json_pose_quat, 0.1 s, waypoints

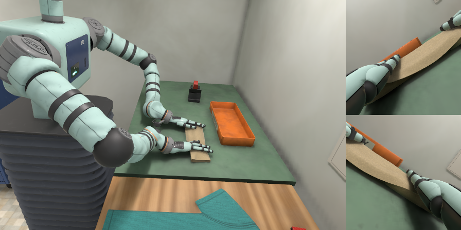R 519 -73 792, 44 22 -87, 90 -11 43, 25, tips 47 88 62, 22 121 81, 3 129 85. L 514 70 794, 45 -22 -87, -89 -10 -44, 24, tips 47 -87 62, 23 -120 82, 3 -128 87. Base. Camera 416 -750 1357, 2 87 -49, 100 1 6
{"right": {"position": [0.519, -0.073, 0.792], "rotation": [0.076, 0.702, 0.664, 0.245], "gripper": 0.025, "thumb": [0.047, 0.088, 0.062], "index": [0.022, 0.121, 0.081], "middle": [0.003, 0.129, 0.085]}, "left": {"position": [0.514, 0.070, 0.794], "rotation": [0.077, -0.700, 0.665, -0.248], "gripper": 0.024, "thumb": [0.047, -0.087, 0.062], "index": [0.023, -0.120, 0.082], "middle": [0.003, -0.128, 0.087]}, "base": [0.000, 0.000, 0.000]}

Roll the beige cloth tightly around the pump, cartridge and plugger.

{"right": {"position": [0.519, -0.074, 0.792], "rotation": [0.071, 0.704, 0.665, 0.238], "thumb": [0.047, 0.087, 0.063], "index": [0.022, 0.121, 0.080], "middle": [0.004, 0.129, 0.085]}, "left": {"position": [0.514, 0.069, 0.793], "rotation": [0.076, -0.700, 0.665, -0.247], "gripper": 0.023, "thumb": [0.046, -0.088, 0.062], "index": [0.023, -0.121, 0.081], "middle": [0.004, -0.130, 0.084]}}
